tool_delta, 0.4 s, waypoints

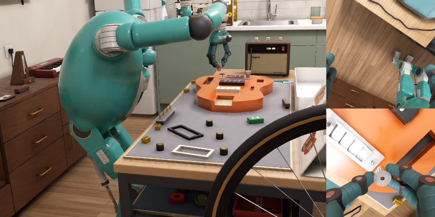R 228 348 1780, 0 100 0, -88 0 -48, 14, tips 0 -16 145, 12 15 147, -12 16 146. L 112 270 2228, 0 100 0, 22 0 -98, 126, tips 0 75 145, 12 -74 147, -12 -74 147. Base. Camera 1324, -1 29 96, 100 4 0

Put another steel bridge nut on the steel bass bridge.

R499493505501500501486t500513495i500489496m500490496 L500501500500500500500 B500500500
